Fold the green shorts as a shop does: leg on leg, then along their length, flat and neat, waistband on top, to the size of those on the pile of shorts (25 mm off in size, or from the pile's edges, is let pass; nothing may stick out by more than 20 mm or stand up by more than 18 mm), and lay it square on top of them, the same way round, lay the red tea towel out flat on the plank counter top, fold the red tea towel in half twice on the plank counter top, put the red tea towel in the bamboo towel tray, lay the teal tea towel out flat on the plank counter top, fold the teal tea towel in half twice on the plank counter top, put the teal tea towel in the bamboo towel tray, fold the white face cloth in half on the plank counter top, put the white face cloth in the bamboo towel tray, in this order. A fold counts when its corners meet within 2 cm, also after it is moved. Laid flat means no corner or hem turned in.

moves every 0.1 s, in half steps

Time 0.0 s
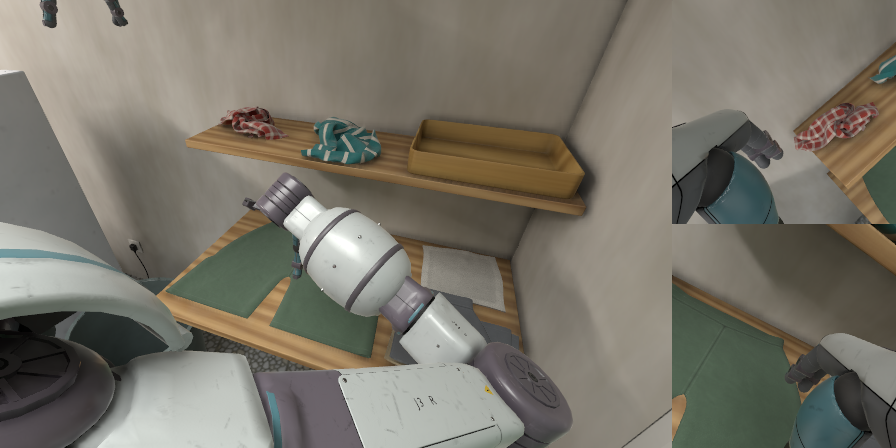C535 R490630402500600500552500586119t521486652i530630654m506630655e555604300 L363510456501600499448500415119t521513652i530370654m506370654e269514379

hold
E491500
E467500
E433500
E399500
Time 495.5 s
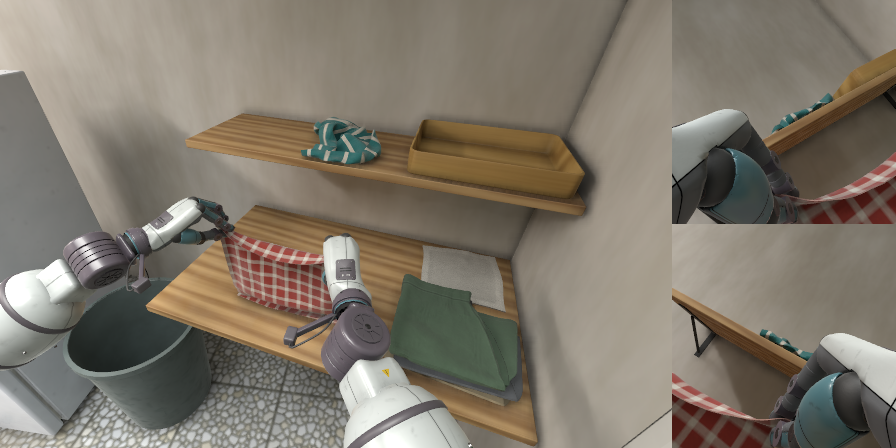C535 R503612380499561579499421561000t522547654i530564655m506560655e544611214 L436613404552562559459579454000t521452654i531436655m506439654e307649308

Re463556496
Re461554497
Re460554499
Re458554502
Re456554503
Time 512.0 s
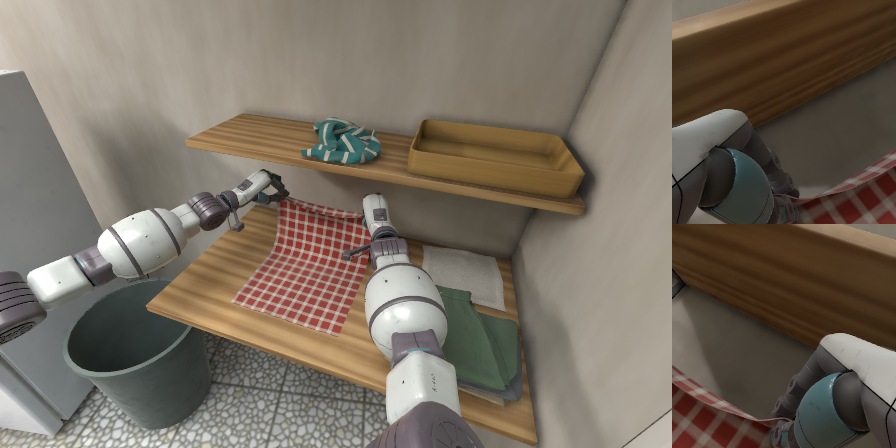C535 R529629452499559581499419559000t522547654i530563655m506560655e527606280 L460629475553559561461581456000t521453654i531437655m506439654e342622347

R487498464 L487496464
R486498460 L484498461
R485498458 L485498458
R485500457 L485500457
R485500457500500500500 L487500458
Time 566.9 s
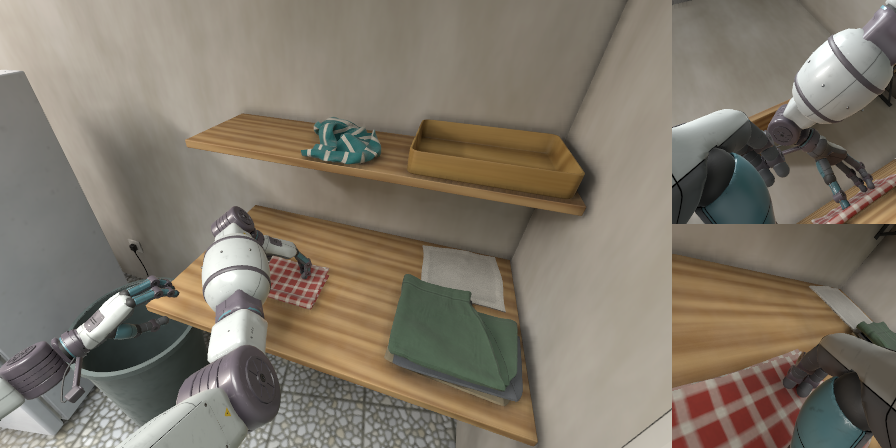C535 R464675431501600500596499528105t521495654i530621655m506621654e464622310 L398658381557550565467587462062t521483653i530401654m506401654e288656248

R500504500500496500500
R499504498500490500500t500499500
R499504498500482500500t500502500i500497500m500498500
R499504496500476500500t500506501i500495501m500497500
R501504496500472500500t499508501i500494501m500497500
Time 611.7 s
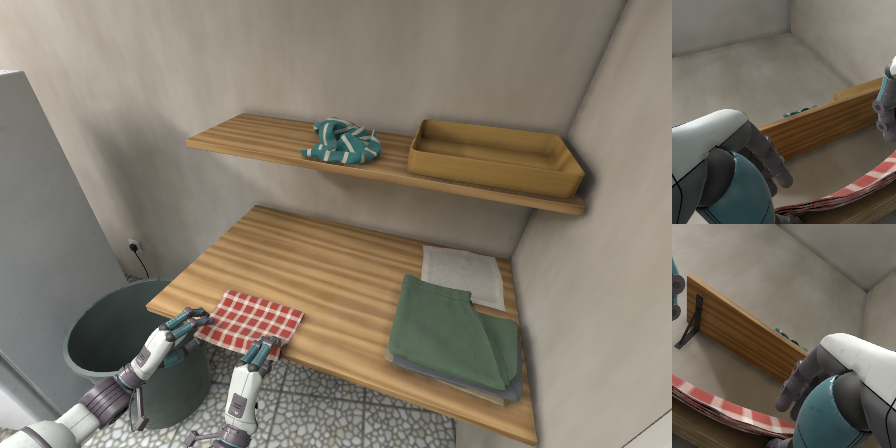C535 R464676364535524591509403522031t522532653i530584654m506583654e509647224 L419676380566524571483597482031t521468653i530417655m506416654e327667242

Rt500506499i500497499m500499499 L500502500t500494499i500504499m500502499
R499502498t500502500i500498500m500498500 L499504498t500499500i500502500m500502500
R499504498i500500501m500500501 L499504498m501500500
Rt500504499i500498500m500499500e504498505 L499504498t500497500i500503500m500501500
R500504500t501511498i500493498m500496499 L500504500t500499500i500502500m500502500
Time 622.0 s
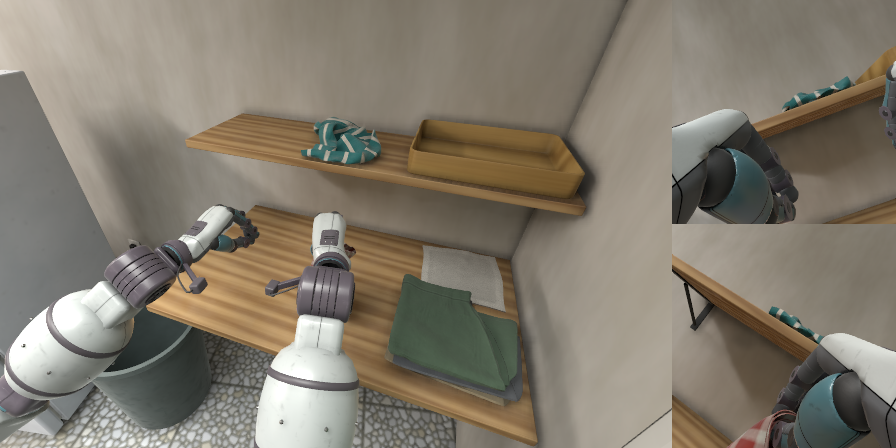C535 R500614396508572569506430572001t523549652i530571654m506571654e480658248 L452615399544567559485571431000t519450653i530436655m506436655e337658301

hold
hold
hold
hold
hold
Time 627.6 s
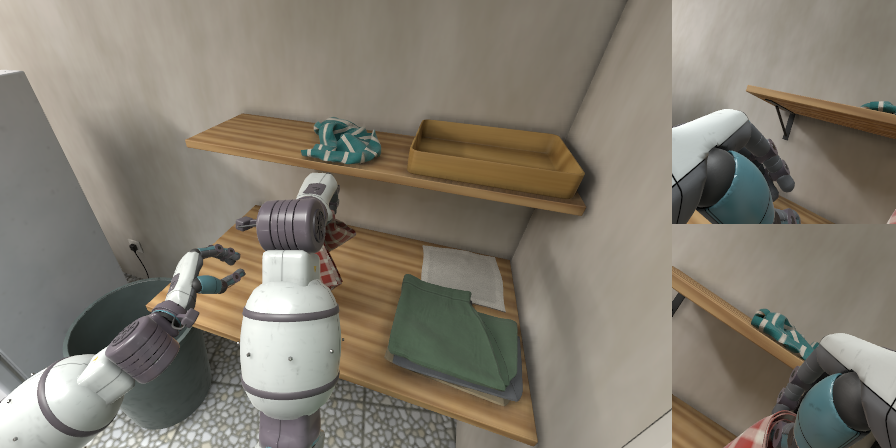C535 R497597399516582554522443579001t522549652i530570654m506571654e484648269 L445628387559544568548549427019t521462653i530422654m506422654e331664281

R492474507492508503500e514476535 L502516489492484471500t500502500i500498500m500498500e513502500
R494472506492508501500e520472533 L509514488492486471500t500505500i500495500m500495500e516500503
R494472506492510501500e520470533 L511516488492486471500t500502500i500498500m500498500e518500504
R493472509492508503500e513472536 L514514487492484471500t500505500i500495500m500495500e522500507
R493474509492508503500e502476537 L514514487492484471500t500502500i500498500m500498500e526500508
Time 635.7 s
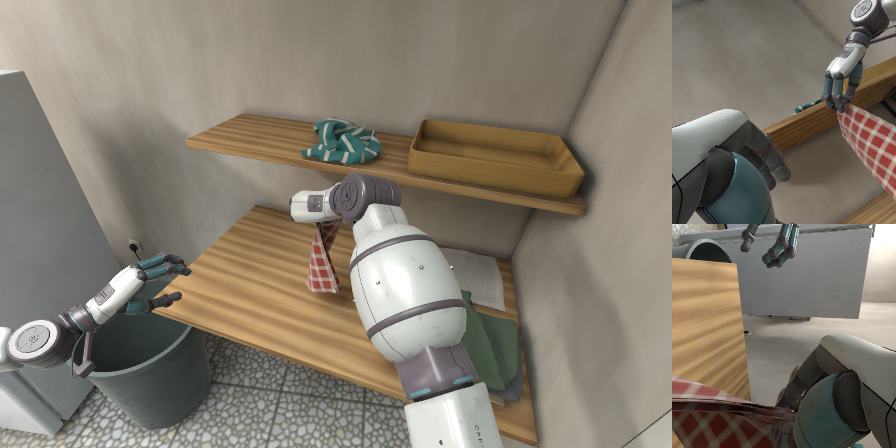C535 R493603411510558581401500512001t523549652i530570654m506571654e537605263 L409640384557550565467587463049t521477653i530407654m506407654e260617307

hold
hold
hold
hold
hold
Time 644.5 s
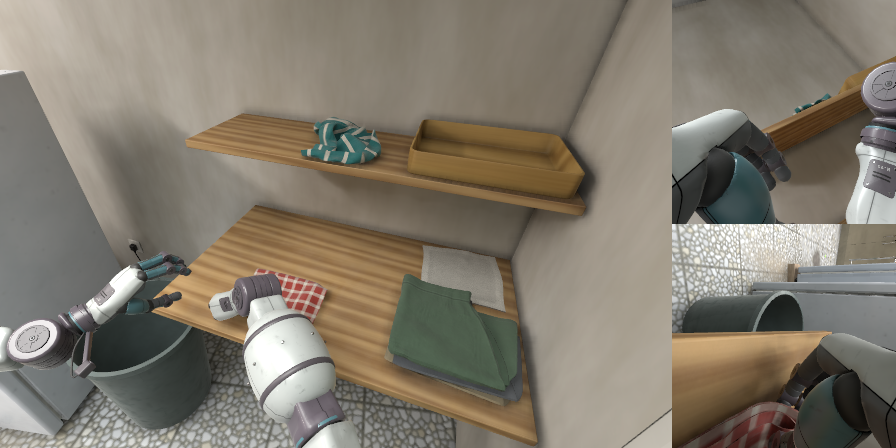C535 R438672403503560580404525485018t521539653i530577654m506577654e511633268 L409640384557550565467587463049t521477653i530407654m506407654e259617307

R496498499500500506500t500499500i500501500m500502500
R493500498498500507500t500496500i500503500m500504500
R494498500499500509500t500498500i500501500m500502500
R493498498499500509500t500495500i500505500m500505500
R494498500500500506500t500498500i500502500m500502500
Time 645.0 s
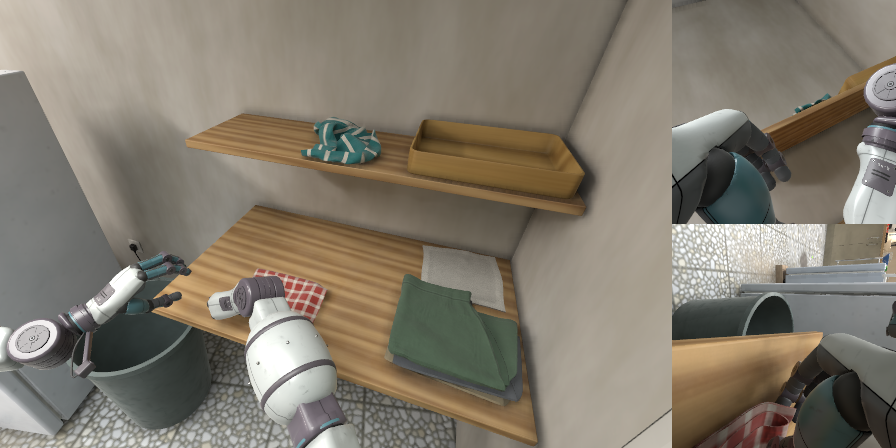C535 R436672403499561580403519485028t521534653i530582654m506583654e510634267 L409640384557550565467587463049t521477653i530407654m506407654e259617307

R493498498500500506500t500496500i500505500m500504500
R493498498498500507500t500498500i500502500m500501500
R495496498498500507500t500495500i500505500m500504500
R496490499498502507500t500498500i500501500m500502500
R496480499500502506500t501496500i500504500m500505500
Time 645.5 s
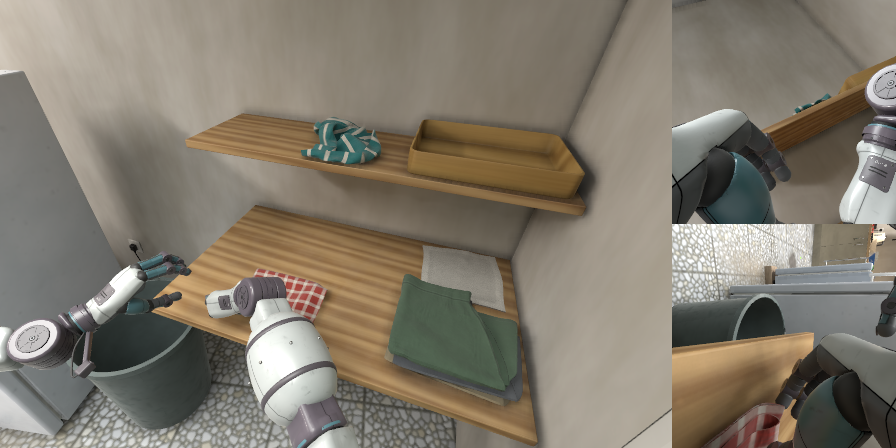C535 R435671403496561579402513485037t521530653i530587654m506586654e510634266 L409640384557550565467587463049t521477653i530407654m506407654e260617307

R496468499501504508500t501498500i500501500m500502500
R496462499499504509500t500495500i500504500m500504500
R498466501496504508500t500498500i500502500m500501500
R499470503493508509500t500495500i500505500m500504500
R501478502485512512500t500498500i500502500m500502500
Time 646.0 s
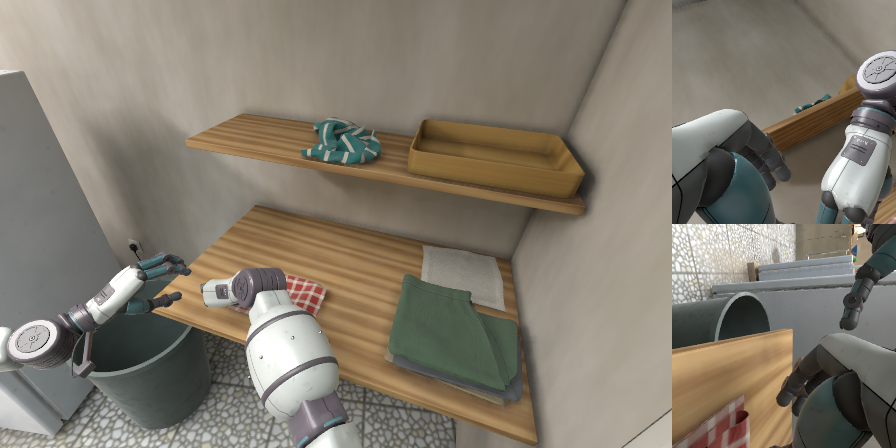C535 R434662403496564577401504491047t521524653i530592654m506592654e511634266 L409640384557550565467587463049t521477653i530407654m506407654e259617307

R503480501481514513500t500496500i500504500m500505500
R505480502479514514500t500499500i500501500m500502500
R504482501479514512500t500495500i500504500m500504500
R505482502479514512500t500498500i500501500m500501500
R507480502479514514500t500495500i500504500m500504500
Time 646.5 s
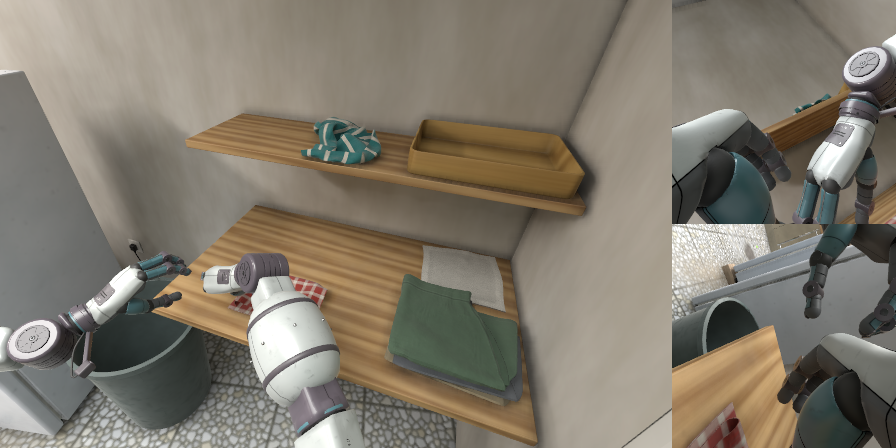C535 R435657402496577564400492504055t521520653i530596654m506596654e510632270 L409640384557550565467587463049t521477653i530407654m506407654e260617307

R509482501479514514500t500499500i500501500m500501500
R513484500481514513500t500496500i500504500m500504500
R513486500481514511500t500499500i500501500m500501500
R515486499479514512500t500496500i500504500m500503500
R515484501479514514500t500499500i500501500m500501500
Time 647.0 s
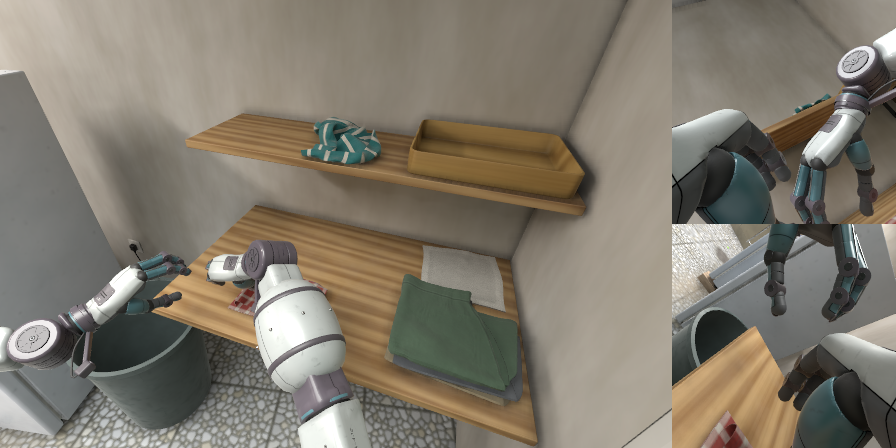C535 R438654402494587549403483518063t521516653i530600655m506600654e510631272 L409640384557550565467587463049t521477653i530407654m506407654e259617307

R519486500479514514500t500497500i500503500m500503500
R519490500479514512500t501499500i499501500m500501500
R521490499481514511500t501497500i499502500m500502500
R521490499481514513500t500499500i500501500
R525492498479516514500t500498500i500502500m500502500
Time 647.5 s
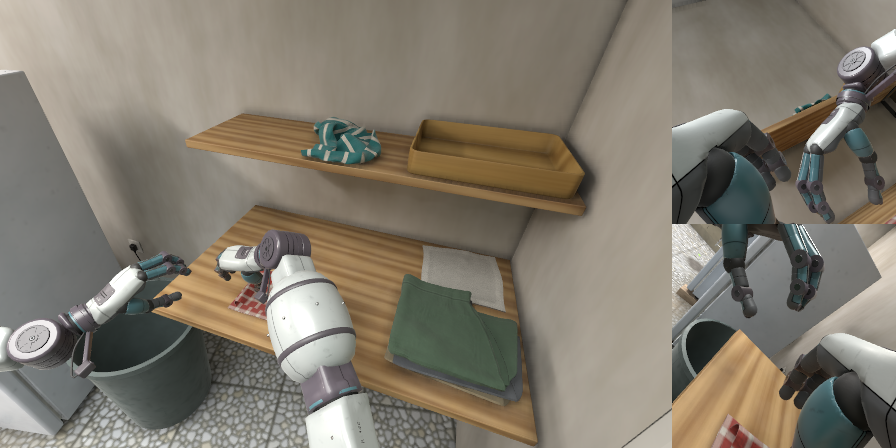C535 R443651401488593534409476534068t521514653i530602655m506602654e511629274 L409640384557550565467587463049t521477653i530407654m506407654e260617307

R525494498479516512500
R527494499479514512500t500498500i500502500m500502500
R527494499481514513500m500501500
R527496497483512512500t500498500i500502500m500502500
R523498498484510510500i500501500m500501500
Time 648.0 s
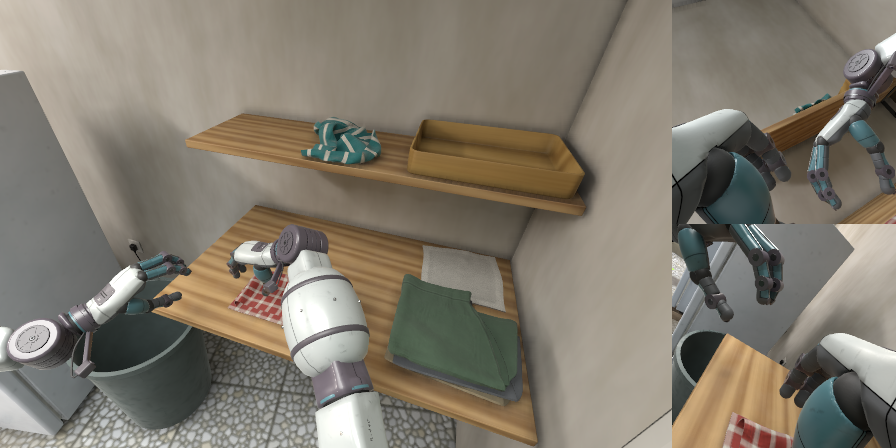C535 R450650399481596520417474549073t521511653i530605655m506605654e512628274 L409640384557550565467587463049t521477653i530407654m506407654e260617307

R519498500487508507500i500501500m500501500
R515500499489506506500
hold
R502500499498502501500
hold
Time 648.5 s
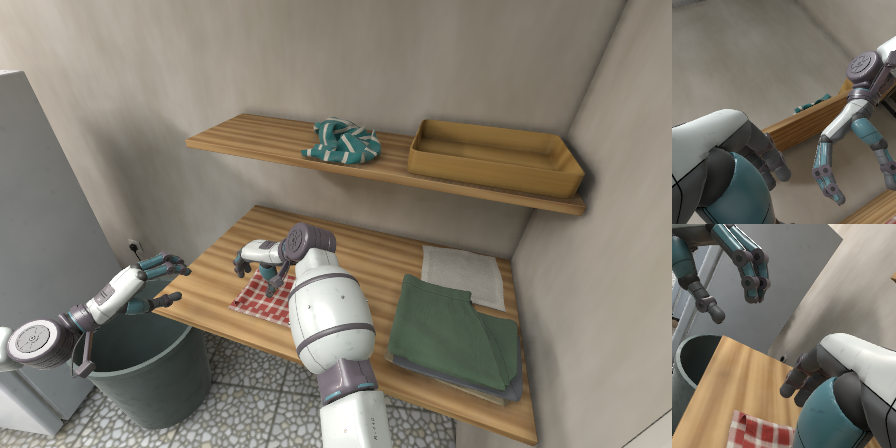C535 R452650399478597514420474554074t521511653i530605655m506605654e513627274 L409640384557550565467587463049t521477653i530407654m506407654e259617307

hold
R505500496503502501500 L501502504498504505500
R511500490503506503500 L503504508494508508500m500501500
R517500481506512504500 L507504514493512511500
R521502476506514506500t500501500i500499500m500499500 L508508516490514514500t500499500i500501500
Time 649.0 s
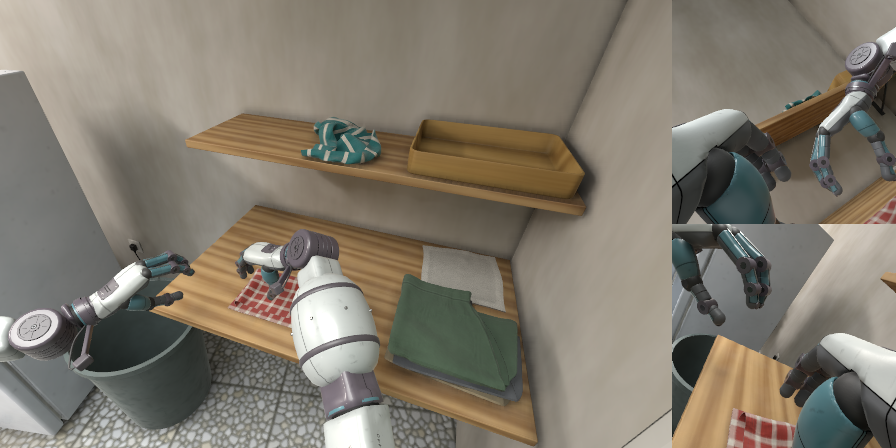C535 R454650397477596518424471558074t521511653i530605655m506605654e514628270 L410641386558555560460583462049t521477653i530407654m506408654e259614310

R526504472507518508500 L512510521487518517500
R527502469507518508500m501500500 L512510523486520520500m500501500
R530504466509520507500m500499500 L515512524486522520500t500499500
R529504467510520509500m500500501 L515512524486522520500t500499500i500501500
R527504467510520509500t500501500i500499500m500499500 L514512523486522520500t500496499
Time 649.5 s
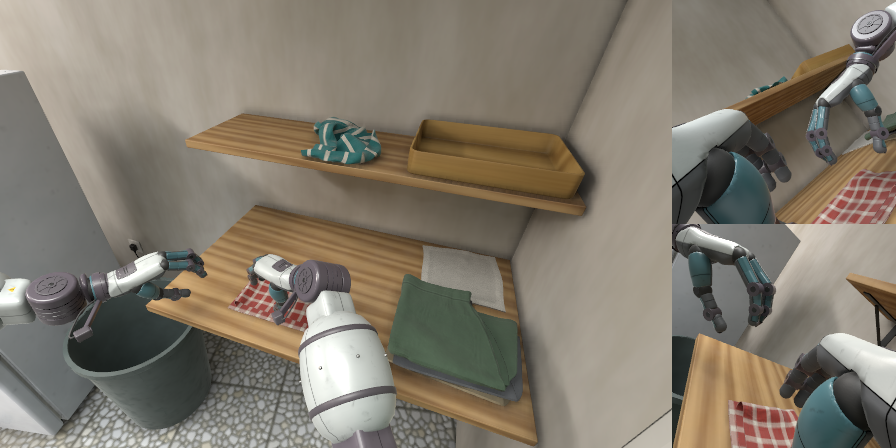C535 R461650389474592529437461567072t521512653i530604655m506604655e518634252 L414645391557571541440570462047t521476653i530409654m506409654e260602322

R525502470509518507500 L514510523488520519500t500499500
R522504473506516506500t500503500i500498500 L514510521487518517500t500498500i500501500e519432561
R519506476506514506500t500501500i500499500m500499500 L515510518486516515500t500501500i499500500e524434557
R517504477506514506500t500501500i500499500 L514510516488516515500t501500500i500501500m500501500e527430558
R517502477506514506500e506506451 L514508516490516514500t501500500e531424559
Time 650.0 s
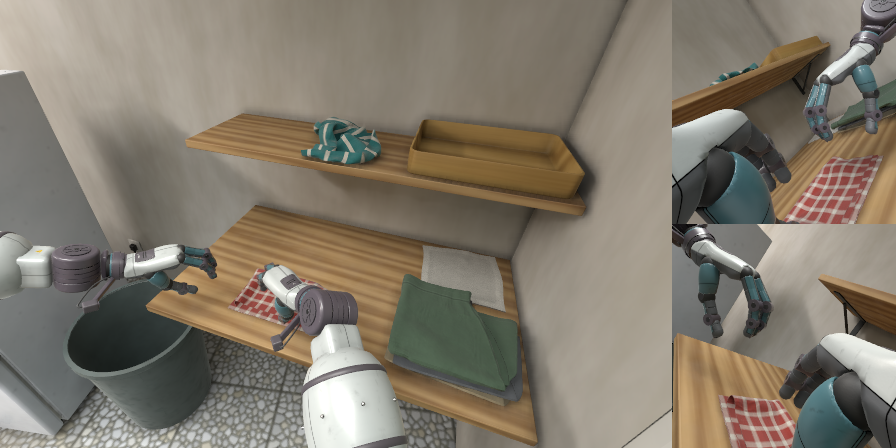C535 R467651383474588539450453573069t521513653i530603655m506603654e519637238 L417648395551582525425557466044t522474653i530410654m506409654e265585338

R517506475506514506500e504508452 L513512514490516514500t500499500e536424560
R518502479508512504500e499508454 L514506516490516514500t499500500
R517504475508512504500 L517512517493518515500
R520502474510514505500 L520510521497520516500
R523506469513516506500 L526514520498522520500m500501500
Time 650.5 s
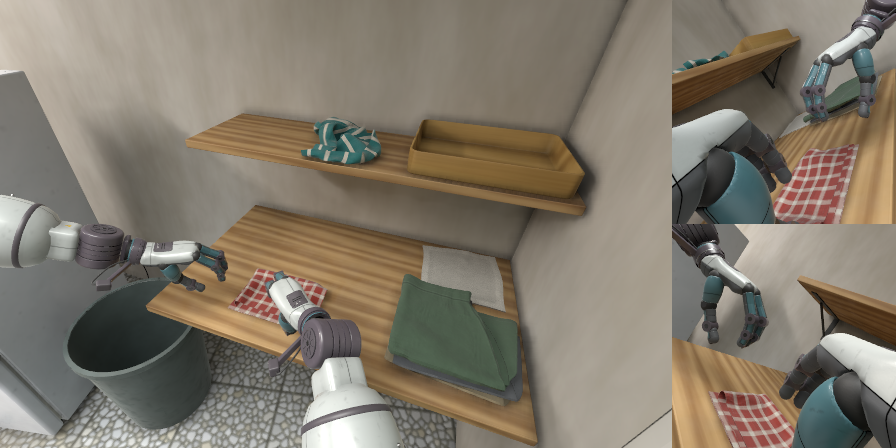C535 R472651376475584548461446574069t521513653i530602655m506603654e519640225 L421652399543589514414545477044t521474653i530410654m506410654e277566352

R525506468515516505500 L531512523497524522500
R526506465515516505500 L534510524497524522500
R526508465515516505500 L534514524497526522500
R524508466515518505500 L536516524497526522500t501498500
R522508467515518505500 L536516524499526522500t501495499i500503500m500501500
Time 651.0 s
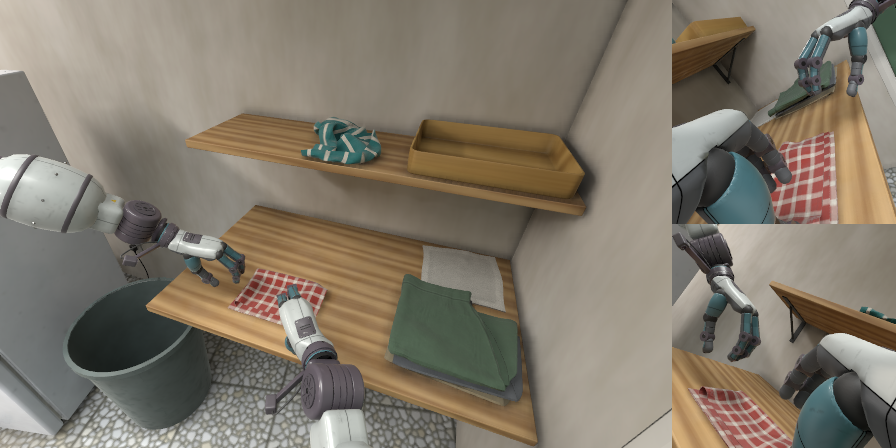C535 R478652368480576562475435571069t521513653i530602655m506603654e514643207 L429655405528596504404528497042t521473653i530410654m506410654e303545366

R520508466514516504500 L533518520499526522500t500499500i500501500m500499500
R517510464514516504500 L529520517499526522500t500501500m500500501
R513510466517518505500 L529522515499526522500e601480516
R510512467517518505500 L524526513499524522500m500501500e589498511
R506516468517516505500 L516532509499522522500e573514508
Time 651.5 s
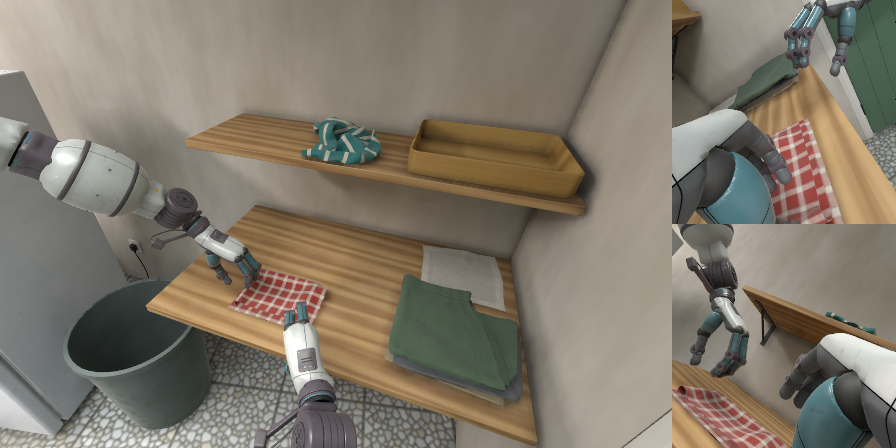C535 R483654360487565575488424564069t521513653i530602655m506603654e503648192 L435661409510600499402510520041t521473653i530411654m506411655e329539372

R502520470518514504500 L513536506502518516500e555524506
R499524473516512503500 L509538501503514514500e537528504
R499522479513510502500 L504534501503510509500e524526502
R498516488509508501500 L503522501502506506500e515516501
R498508494 L500512500
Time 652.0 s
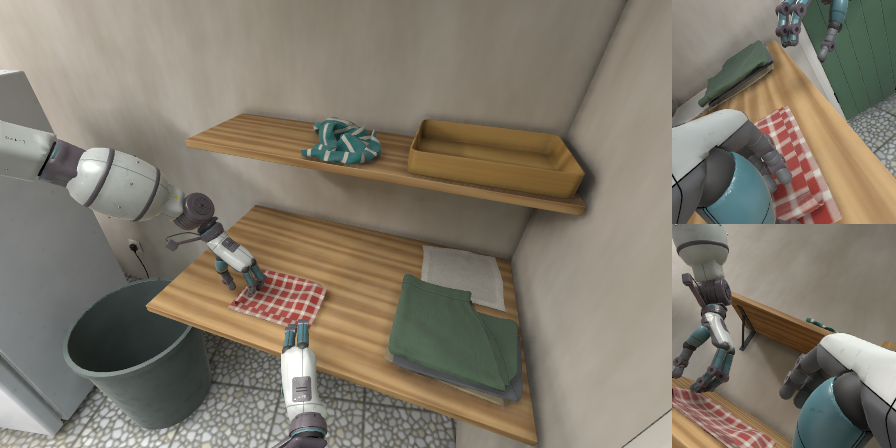C535 R483659355493556582496417556069t521513653i530602655m506603654e499647183 L436669410501600500405501530041t521473653i530411654m506411654e339545373

hold
hold
hold
Le494510500
Le478524499
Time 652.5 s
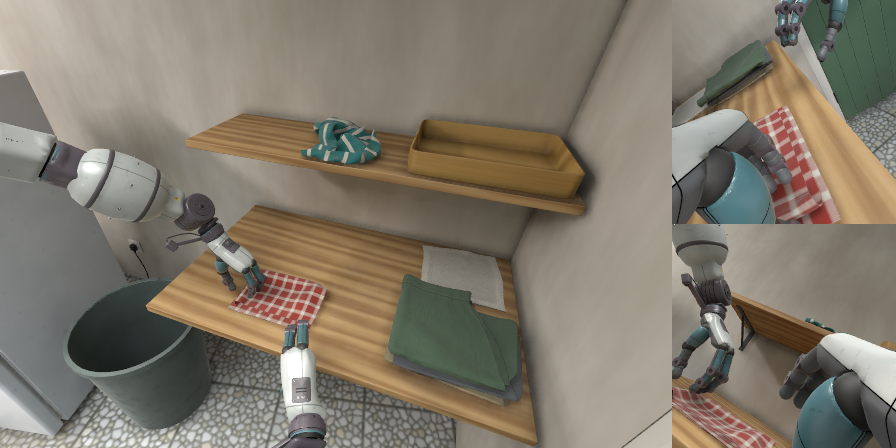C535 R483659355493556583496417556069t521513653i530602655m506603654e499648183 L436669410500600500405501530041t521473653i530411654m506411654e339545373

Le468536499
Le463544498
Le465546495
Le466548495
L501498502e468550494
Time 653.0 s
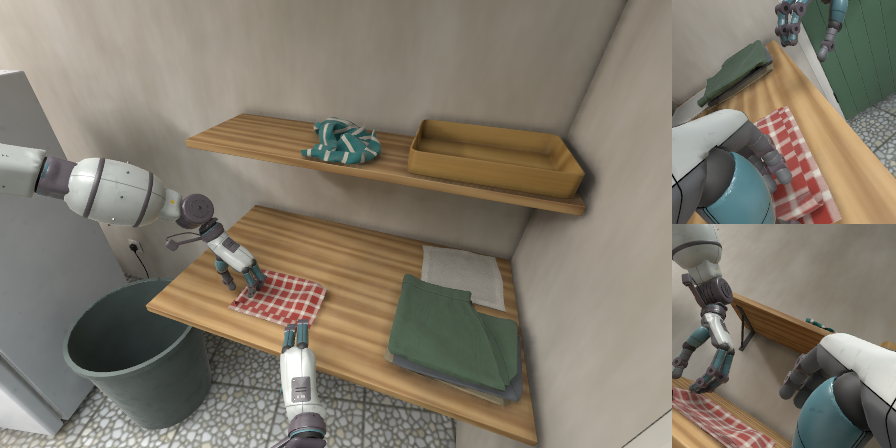C535 R483659355493556582496417556069t521513653i530602655m506603654e499647183 L436669410500600500405501530041t521473653i530411654m506411654e330556372

Le468554492
Le471554491
Le475554488
Le476558487
L501500502e478560485
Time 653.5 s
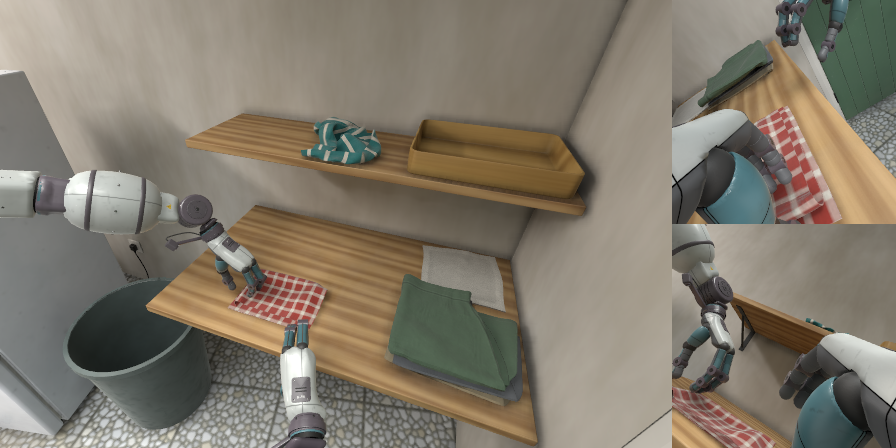C535 R483659355493556582496417556069t521513653i530602655m506603654e499648183 L437669410501600499405501530041t521473653i530411654m506411654e323570369

L498502501e481562483
L499498503502500499500e485562480
Le488562479
Le493566479
Le497566478
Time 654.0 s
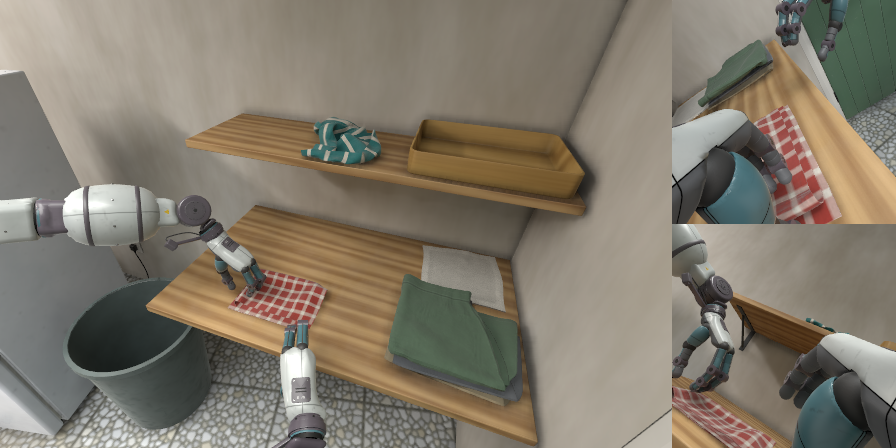C535 R483659355493556582496417556069t521513653i530602655m506603654e499647183 L436669410501600500405501530041t521473653i530411654m506411654e319586364

Le500566477
L501498502e506564475
L500502500501500502500e509566471
Le513564470
L500502500e517564469
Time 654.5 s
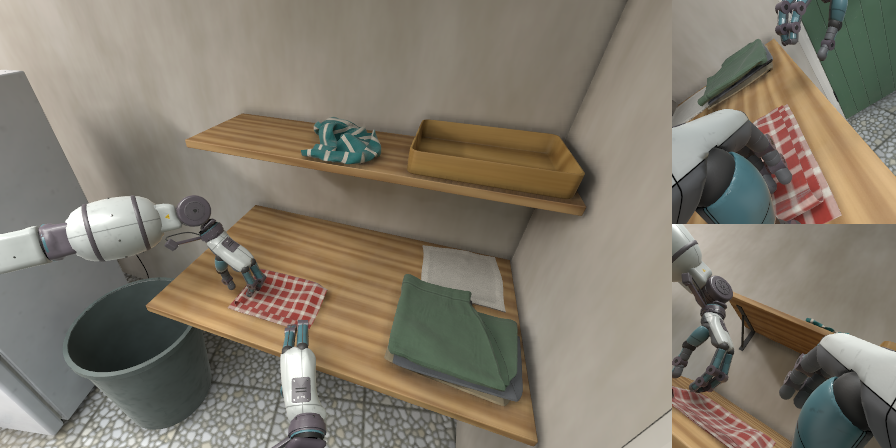C535 R483659355493556582496417556069t521513653i530602655m506603654e499648183 L436669410501600500405501530041t521473653i530411654m506411654e321603357

Le520564467
L498500501e523560469
Le515538478
hold
hold
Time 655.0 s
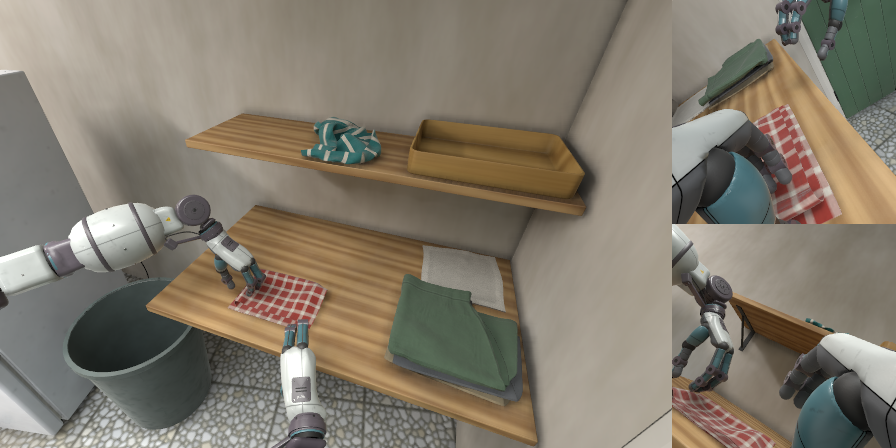C535 R483659355493556582496417556069t521513653i530602655m506603654e499648183 L436669410501600500405501530041t521473653i530411654m506411654e325615351

hold
hold
L500504500
L500510500
L500518500
L500520500
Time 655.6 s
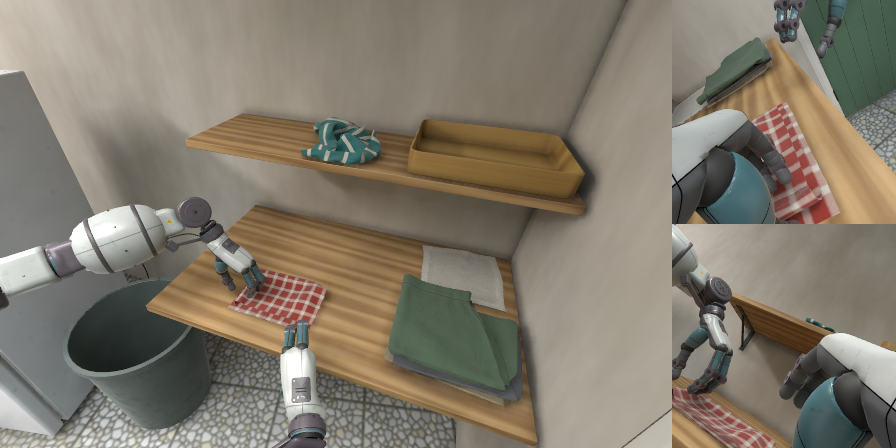C535 R483659355493556582496417556069t521513653i530602655m506603654e499648183 L436670410500600500405500530041t521473653i530411654m506411654e326615351

L500520500
L500516500
L500510500
hold
hold
Lt500497500i500503500m500503500
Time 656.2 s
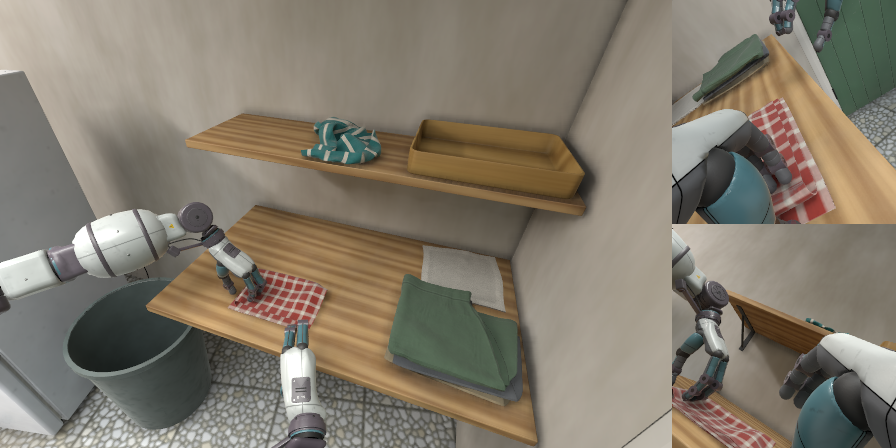C535 R483659355493556582496417556069t521513653i530602655m506603654e499648183 L436674410500600500405500530041t521473653i530411654m506411654e326616350

Li500501500m500501500
Lt500500501
Lt500501500i500501500m499500500
Lt500496500i500503500m500502500
Lt500498500i500501500m500501500
Lt500496500i500503500m500504500
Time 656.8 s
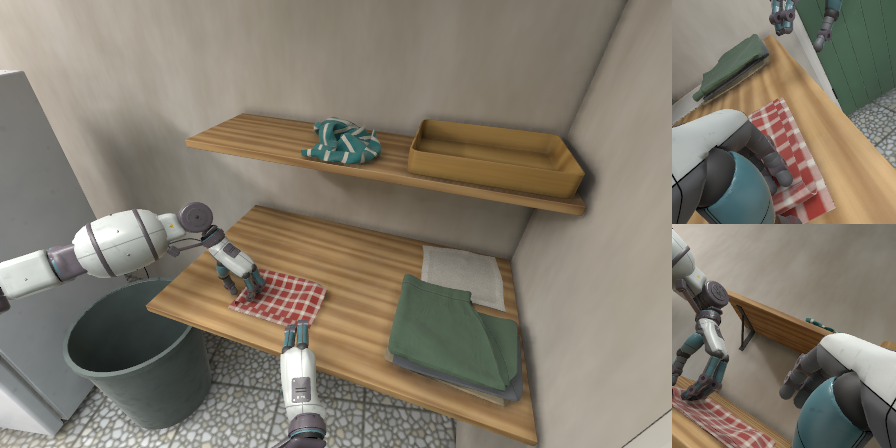C535 R483659355493556582496417556069t521513653i530602655m506603654e499648183 L436674410500600500405500530034t522469653i530415654m506414654e326616350

Lt500497499m500501500
Lt500499500i500501500
Lt500499500m500501500
Lt500496499i500502499
Lt500498500i500503500m500503500
Lt499500500i500500501m501500500
Lt500497500i500502500m500501500
